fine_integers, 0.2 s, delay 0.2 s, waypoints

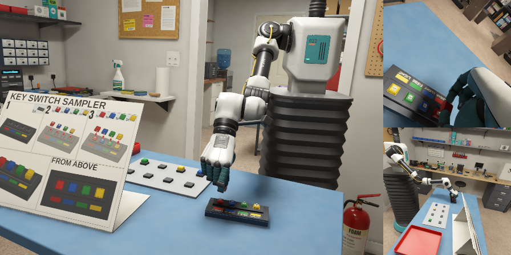R 642 -325 909, 0 0 -100, 99 -16 0, 6, tips 18 31 107, 18 60 108, 6 45 63, -10 43 56, -22 42 51. Base. Camera 1339 -319 1234, -96 -13 -23, -14 99 4
64154,-32538,90936,23903,20377,38,599,1824,3143,10703,1801,5978,10844,642,4506,6289,-994,4317,5559,-2190,4190,5057,0,0,0

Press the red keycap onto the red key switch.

64012,-32962,89136,23462,20944,13,0,1886,4024,10240,2005,4908,10287,645,4433,6371,-1007,4344,5549,-2116,4094,5140,-19,-25,1
